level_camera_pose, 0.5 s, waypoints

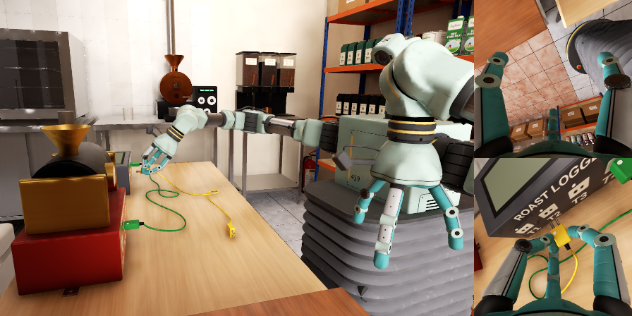R -320 297 1104, -62 77 -16, 55 58 60, 14, tips 0 -6 147, 29 17 146, -4 4 147. L 246 222 451, 0 100 0, -36 0 93, 142, tips 0 82 147, 71 -41 147, -71 -41 147. Base. Camera 1209, 0 22 98, 100 -1 0
R420574526438577484555558560014t500500500i500500500m500500500 L562555363500600500464500593142t500500500i500500500m500500500 B500500500

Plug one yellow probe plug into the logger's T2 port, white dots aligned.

R420574526438577484555558560012t500519488i478487491m523485481 L561556363
